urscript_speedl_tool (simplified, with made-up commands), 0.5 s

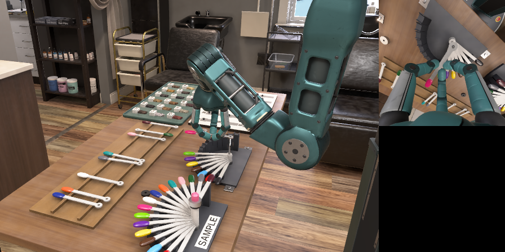R 61 407 838, 3 99 12, -25 12 -96, 8, tips 0 -15 153, 10 6 150, -10 6 150. Base. Camera 1401, 0 42 91, 100 0 0

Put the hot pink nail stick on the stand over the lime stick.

speedl(in_tool([-0.002, 0.002, 0.010, 0.00, 0.00, 0.00]), a=5)
rq_move(254)
set_thumb([0.000, 0.000, 0.000])
set_index([0.000, 0.000, 0.000])
set_middle([0.000, 0.000, 0.000])
set_base([0.000, 0.000, 0.000])
